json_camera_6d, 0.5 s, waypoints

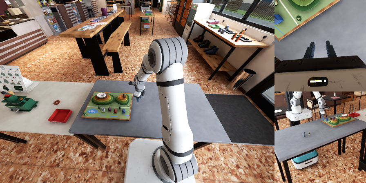R 17 64 815, -1 67 74, 47 -65 59, 33. Base. Camera 746, 0 -67 -74
{"arm": {"position": [0.017, 0.064, 0.815], "rotation": [-0.883, -0.352, 0.311, 0.470, -0.654, 0.593], "gripper": 0.033}, "base": [0.000, 0.000, 0.000]}

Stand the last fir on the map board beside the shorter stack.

{"arm": {"position": [0.210, 0.024, 0.867], "rotation": [-0.675, -0.550, 0.492, 0.738, -0.504, 0.449], "gripper": 0.033}, "base": [0.000, 0.000, 0.000]}
